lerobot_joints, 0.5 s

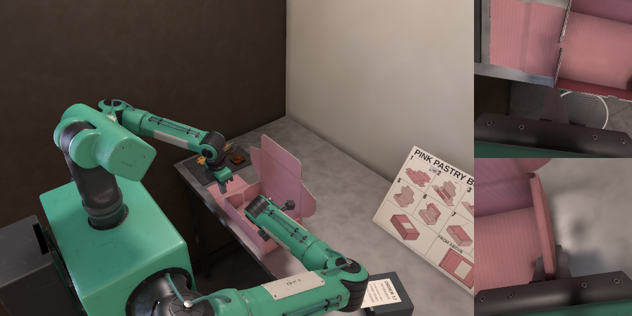R joints 71 8 -99 93 47 -81 94, 555 79 21, 39 -1 -92, -2 -100 0, 9. L joints 81 67 -95 122 74 -78 57, 486 322 118, 10 1 -99, -1 -100 -1, 0. Torso joints 658. Base. Camera -17 -638 1083, 41 68 -61, 83 -55 -7
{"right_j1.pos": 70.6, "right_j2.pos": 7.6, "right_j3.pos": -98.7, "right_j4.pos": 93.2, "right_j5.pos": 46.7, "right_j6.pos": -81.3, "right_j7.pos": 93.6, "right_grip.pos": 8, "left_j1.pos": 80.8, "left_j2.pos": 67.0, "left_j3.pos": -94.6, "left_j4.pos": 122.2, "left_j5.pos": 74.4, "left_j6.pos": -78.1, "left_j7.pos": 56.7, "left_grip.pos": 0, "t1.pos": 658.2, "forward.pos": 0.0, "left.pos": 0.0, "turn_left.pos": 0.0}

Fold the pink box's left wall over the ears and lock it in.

{"right_j1.pos": 70.4, "right_j2.pos": 7.6, "right_j3.pos": -99.6, "right_j4.pos": 93.3, "right_j5.pos": 44.5, "right_j6.pos": -80.9, "right_j7.pos": 94.7, "right_grip.pos": 0, "left_j1.pos": 79.9, "left_j2.pos": 78.2, "left_j3.pos": -95.6, "left_j4.pos": 129.2, "left_j5.pos": 65.5, "left_j6.pos": -71.2, "left_j7.pos": 55.1, "left_grip.pos": 0, "t1.pos": 656.1, "forward.pos": -0.1, "left.pos": 0.0, "turn_left.pos": 0.0}
